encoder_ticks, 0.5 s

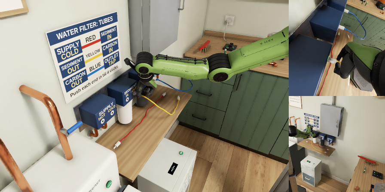R joints 44 31 51 -102 130, 554 -515 173, 38 -2 -93, -80 -51 -31, 0, tips 15 37 106, 19 54 107, 7 45 63, -10 43 56. Torso joints 851. Base. Camera 773 204 701, -26 -78 -57, -95 32 -1
2547,2398,2633,886,3531,0,15,37,106,19,54,107,7,45,63,-10,43,56,851,0,0,2048

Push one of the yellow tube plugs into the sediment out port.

2529,2399,2669,862,3536,0,20,57,93,23,35,94,7,45,63,-10,43,55,851,0,0,2048
